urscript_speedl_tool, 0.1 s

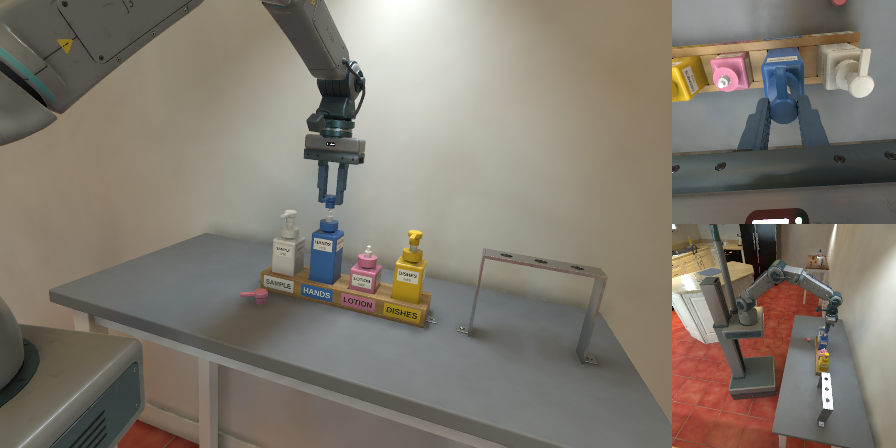R 2 153 780, 0 100 -1, -94 0 34, 25. Base. Camera 367, 2 26 97, 100 -8 0

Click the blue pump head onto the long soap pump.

speedl(in_tool([0.002, -0.005, 0.031, 0.00, 0.00, 0.00]), a=5)
rq_move(220)
set_base([0.000, 0.000, 0.00])
